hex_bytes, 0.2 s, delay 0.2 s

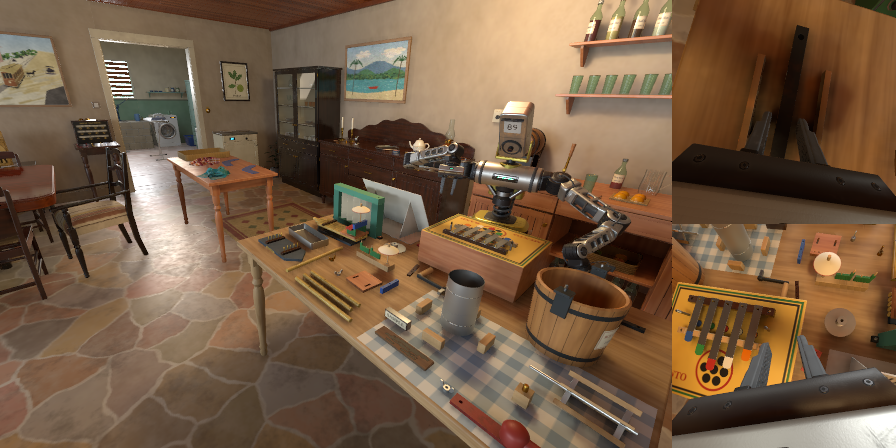R 529 409 1395, -24 84 -50, -90 0 43, 37. L 974 705 949, 32 86 -39, -77 0 -64, 35. Base. Camera 729, 1 39 92, 100 -2 0

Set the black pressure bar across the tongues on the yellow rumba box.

800800800800800800AA0800800800800800800AED800800800
